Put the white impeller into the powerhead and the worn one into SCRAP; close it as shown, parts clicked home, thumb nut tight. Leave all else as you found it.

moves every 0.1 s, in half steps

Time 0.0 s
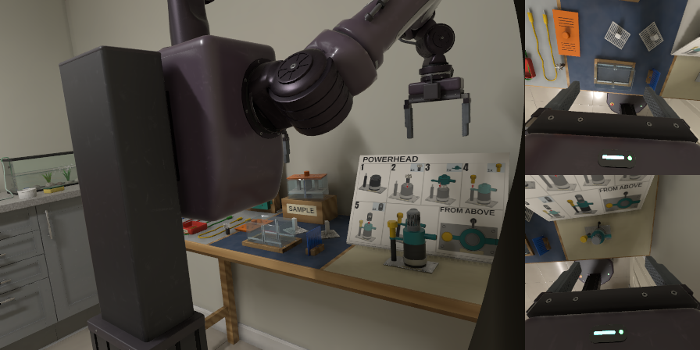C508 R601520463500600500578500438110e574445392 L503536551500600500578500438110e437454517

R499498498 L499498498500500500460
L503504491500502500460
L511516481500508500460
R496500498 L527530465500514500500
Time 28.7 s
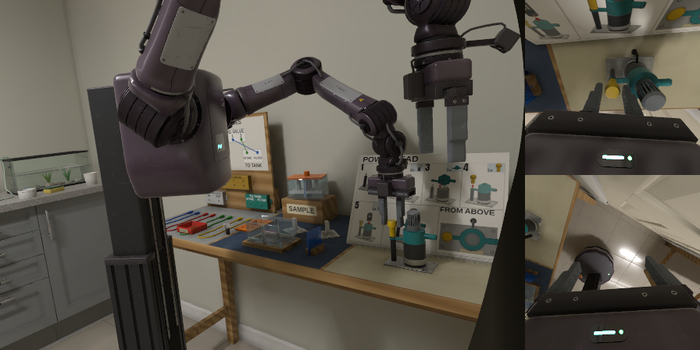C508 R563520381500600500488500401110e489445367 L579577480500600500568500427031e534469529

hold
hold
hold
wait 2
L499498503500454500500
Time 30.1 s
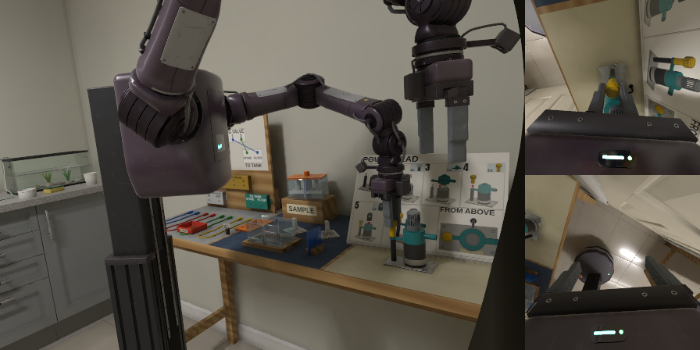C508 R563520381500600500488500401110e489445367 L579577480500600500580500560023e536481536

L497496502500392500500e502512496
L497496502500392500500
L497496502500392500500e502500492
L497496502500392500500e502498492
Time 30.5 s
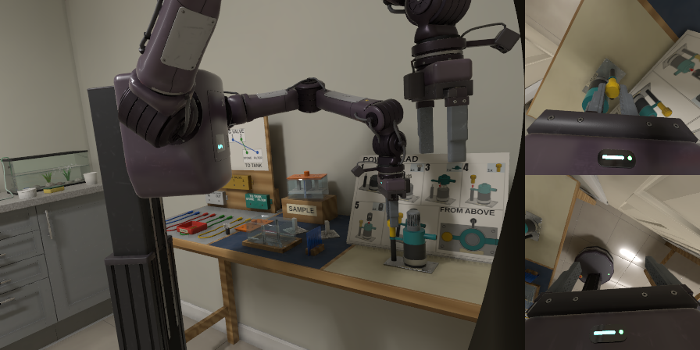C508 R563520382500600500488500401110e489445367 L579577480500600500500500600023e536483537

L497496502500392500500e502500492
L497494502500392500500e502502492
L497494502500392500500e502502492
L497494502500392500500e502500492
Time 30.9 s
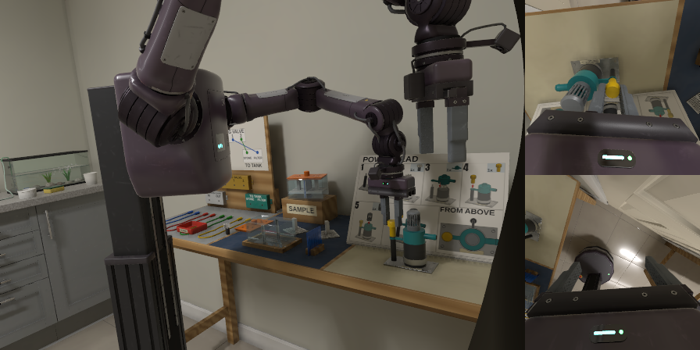C508 R563520382500600500488500401110e489445367 L579577480500600500427500568023e536483537

L497494502500392500500e502500492
L498494501500392500500e502500492
L498494501500392500500e502504492
L498494501500392500500e501494490
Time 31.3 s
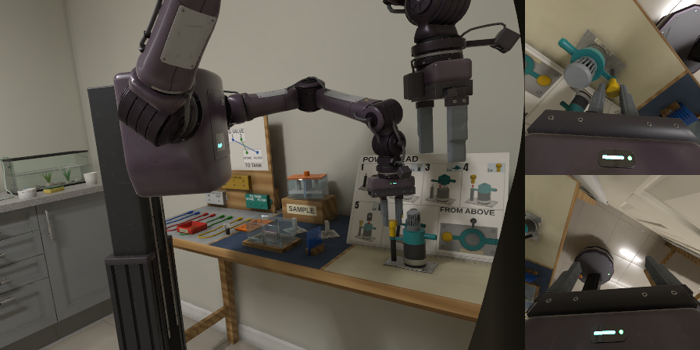C508 R563520382500600500488500401110e489445367 L579577480500600500400500493023e536483537

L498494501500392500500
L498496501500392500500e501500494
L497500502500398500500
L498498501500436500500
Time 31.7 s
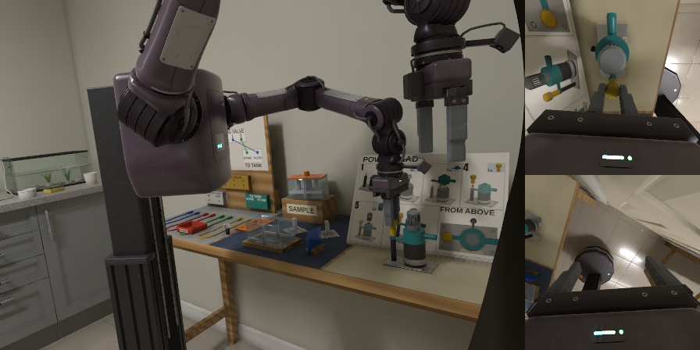C508 R563520382500600500488500401110e489445367 L579576480500600500436500424023e536483536

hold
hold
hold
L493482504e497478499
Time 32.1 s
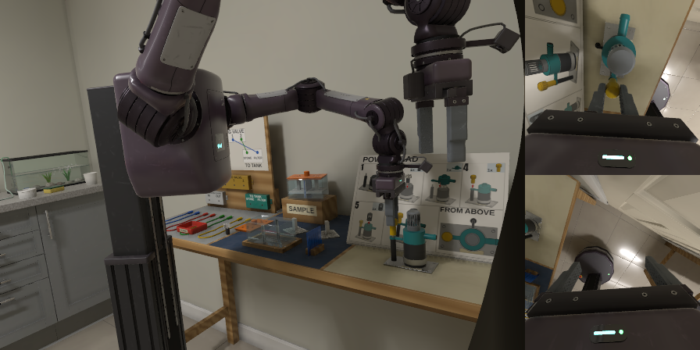C508 R563520382500600500488500401110e489445367 L579576480500600500443500418023e536484536

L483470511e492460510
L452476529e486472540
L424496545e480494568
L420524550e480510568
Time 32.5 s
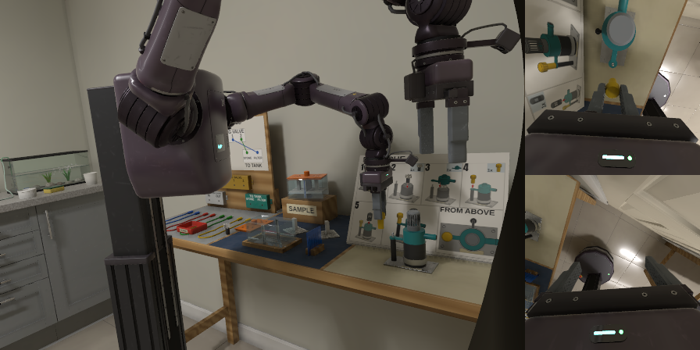C508 R563520381500600500488500401110e489445367 L570573486501600500443500418024e533478546

L433552544
L460576526
L487584509
L496570501
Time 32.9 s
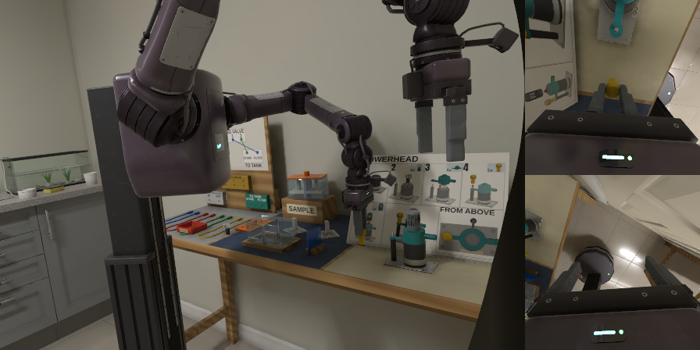C508 R563520382500600500488500401110e489445367 L560585492500600500443500418023e532486552

L497548499
L498528501499500498500
L498518501499500498517
hold
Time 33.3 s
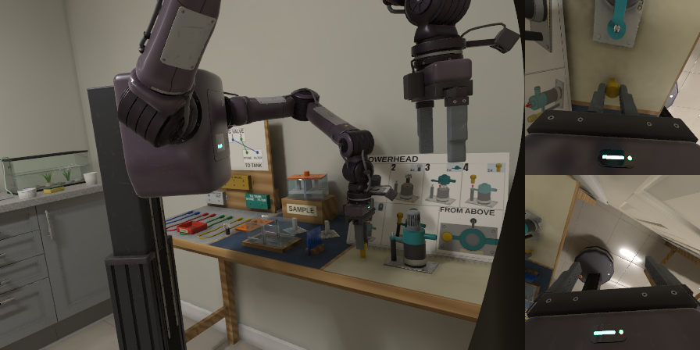C508 R563520382500600500488500401110e489445367 L561595492500600500443500418023e533490551

L498502501
hold
hold
hold
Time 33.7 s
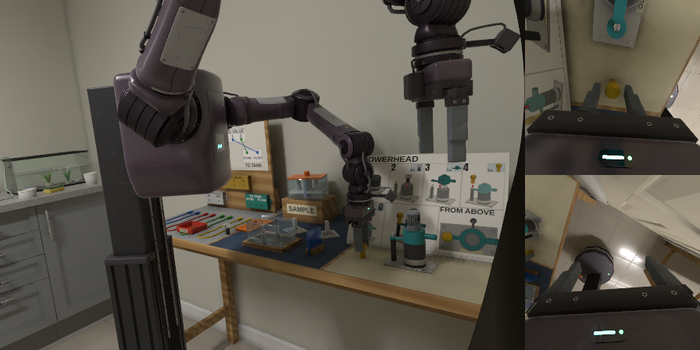C508 R563520382500600500488500401110e489445367 L561596492500600500443500418040e533491550

hold
hold
hold
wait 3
L497498499
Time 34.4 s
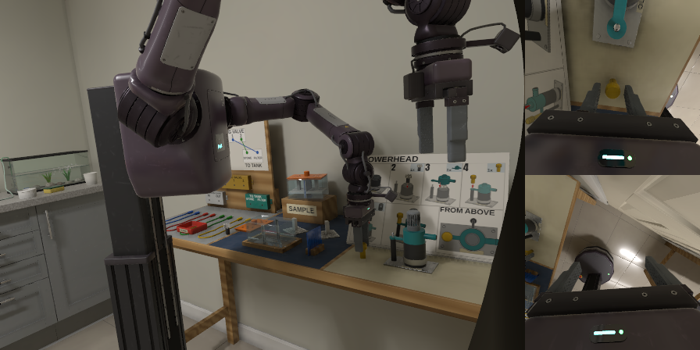C508 R563520382500600500488500401110e489445367 L561596492500600500443500418040e533490551

hold
hold
hold
L498480501
L498456501
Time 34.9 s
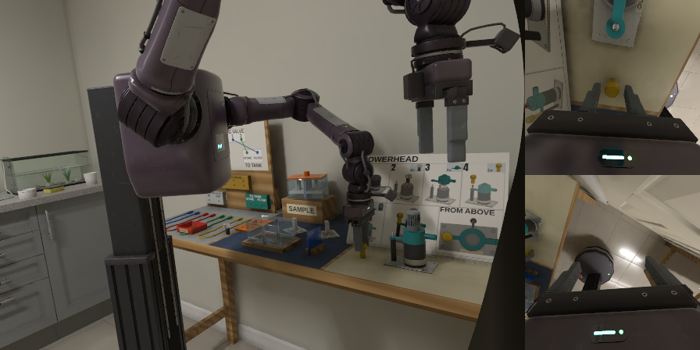C508 R563520382500600500488500401110e489445367 L560595492500600500443500418040e532490551

L498428501
L498406501500502500500
L500394500500504500500e489436505
L507398493501504502526e492428488
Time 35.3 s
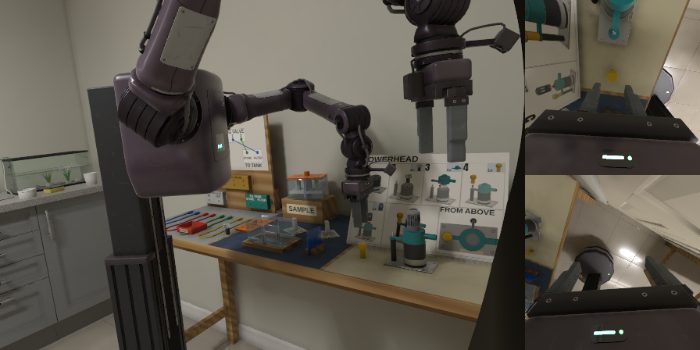C508 R563520382500600500488500401110e489445367 L561579492501600499442500419040e530480554

L532420476501504502500e503436457
L558444457500504500500e514454431
L576468448500504500500e522478414
L582486443500504500500
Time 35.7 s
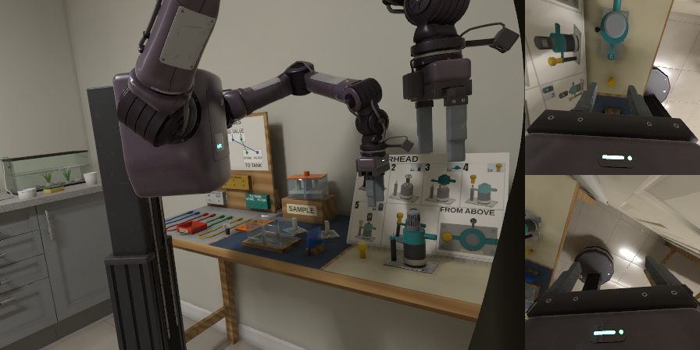C508 R563520382500600500488500401110e489445367 L572562483500600500439500421059e532469542

L579494446500504500500
L569494452500504500500
L549494465
L527496480
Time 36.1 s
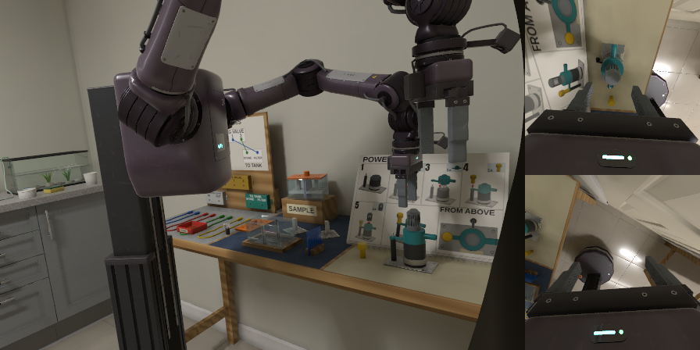C508 R563520381500600500488500401110e489445367 L588561473499600500437499422066e535472523

L510498493
L501500502
hold
hold
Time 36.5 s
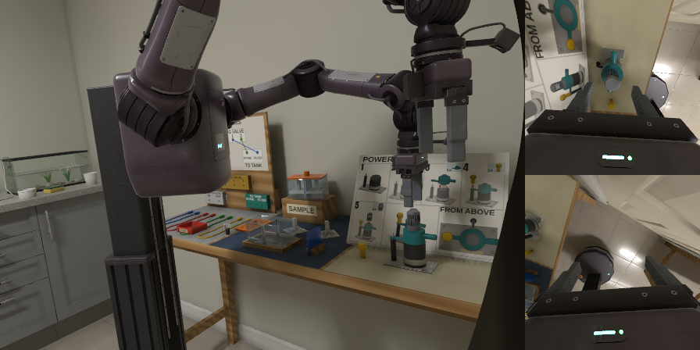C508 R563520382500600500488500401110e489445367 L589561471499600500437500422066e535472520

hold
hold
hold
L495500503
hold
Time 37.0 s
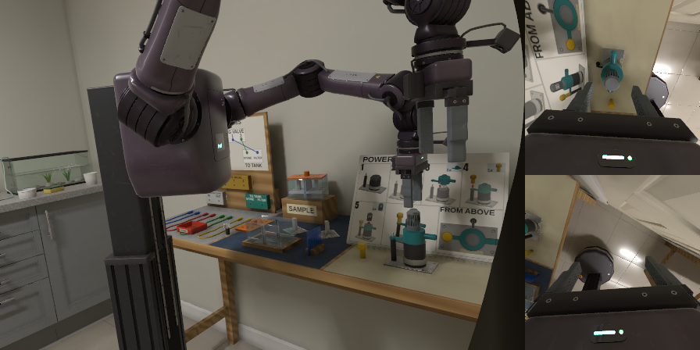C508 R563520381500600500488500401110e489445367 L589562471500600500437500422066e535472521

hold
hold
L498516504
L498536504500502500500
L498562504
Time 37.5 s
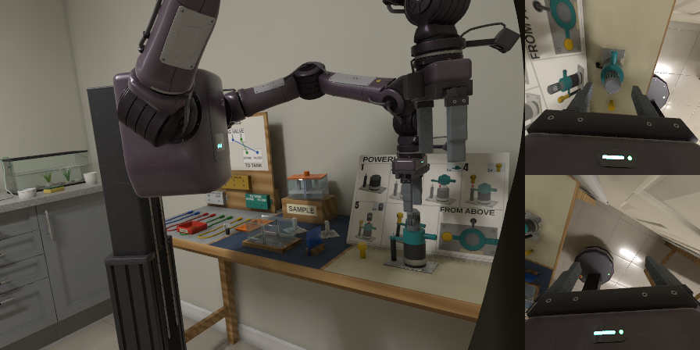C508 R563520381500600500488500401110e489445367 L589566472499600500437500422066e536475520

L498580504e507542486
L497578502
L498562501499500498500
L497544502
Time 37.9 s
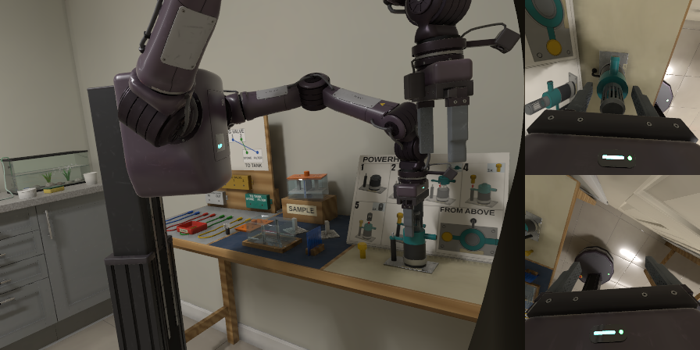C508 R563520381500600500488500401110e489445367 L589582472500600500437500423066e537483518

L495528503
L497512502
hold
hold
L498498504500500500460
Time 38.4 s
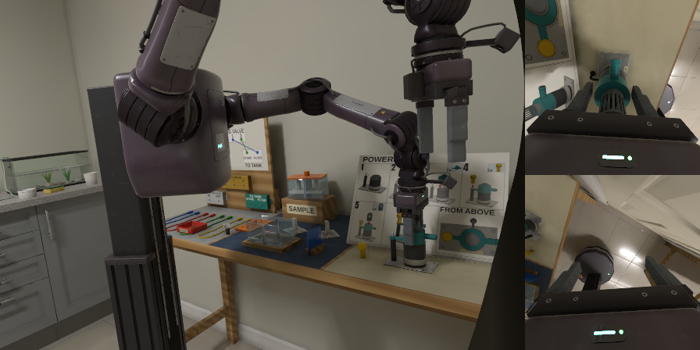C508 R563520381500600500488500401110e489445367 L589586472500600500437500423066e537486518

L498498504500500500460
L497498502500500500460
L497498502500500500460
L497498502499500498490
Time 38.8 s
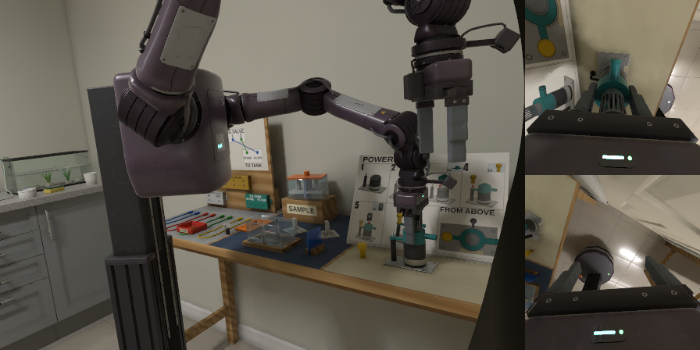C508 R563520381500600500488500401110e489445367 L589586472500600500436500423052e537486518

L497498502499500498490
L497498502500500500490
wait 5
L498488504
L497474502
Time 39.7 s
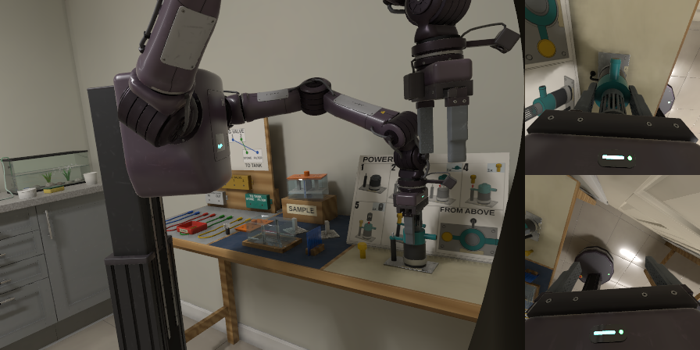C508 R563520381500600500488500401110e489445367 L589586472500600500436500423052e537485519

L494448502
L484438498
L455452489
L419478479e497478524
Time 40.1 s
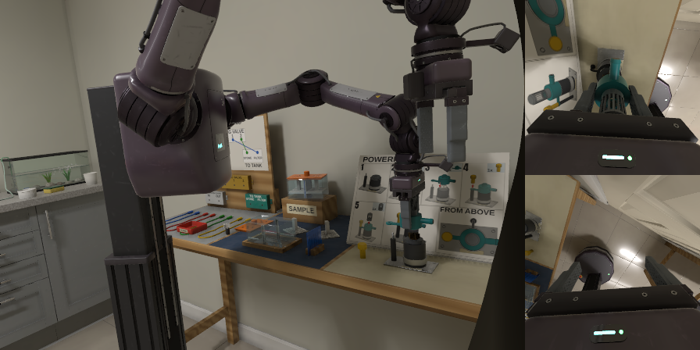C508 R563520381500600500488500401110e489445367 L585575470500600500437500423052e537479523

L403496473e497486521
L405508472
L426540479
L452574489
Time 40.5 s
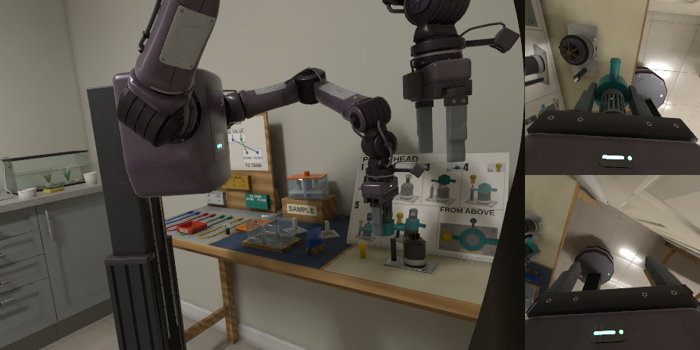C508 R563520381500600500488500401110e489445367 L568576465501600500436500423052e537479527

L478590495
L493590500e506548480
L499574503
L498552501
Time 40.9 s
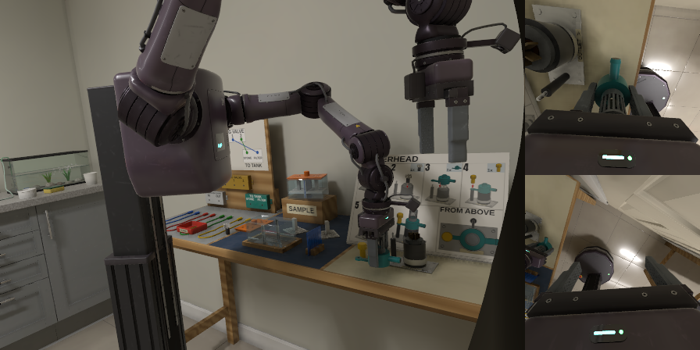C508 R563520381500600500488500401110e489445367 L563595464499600500436500423052e538489523

L497534502
L498520504499500498514
L499510503
L499502503500500500500
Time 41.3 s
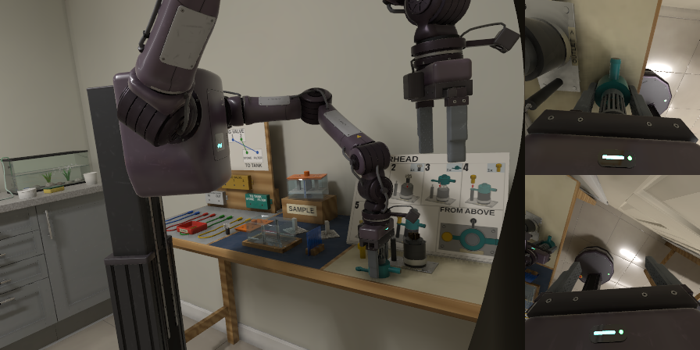C508 R563520381500600500488500401110e489445367 L563602464500600500437500423052e538493522

hold
hold
hold
hold
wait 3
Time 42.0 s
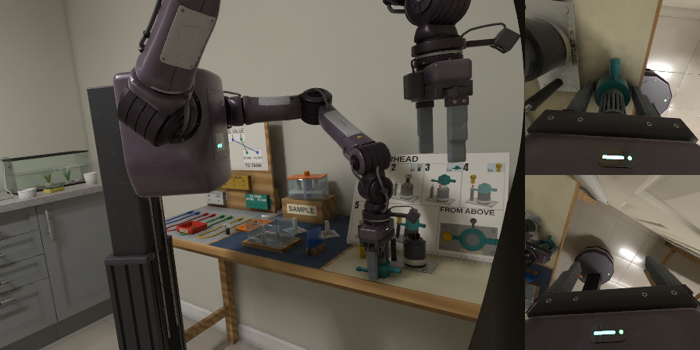C508 R563520381500600500488500401110e489445367 L563602464500600500436500423066e538493522

L501498502
hold
L498498501
hold
hold
